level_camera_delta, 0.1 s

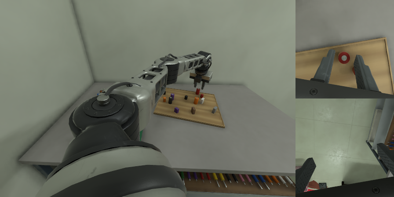R 358 33 -178, 0 100 0, -31 0 95, 110. L 329 340 659, 25 91 32, 78 1 -63, 35. Base. Head 72 33. Camera 407, 0 55 84, 100 0 0

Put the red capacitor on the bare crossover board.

R500500500 L500515499
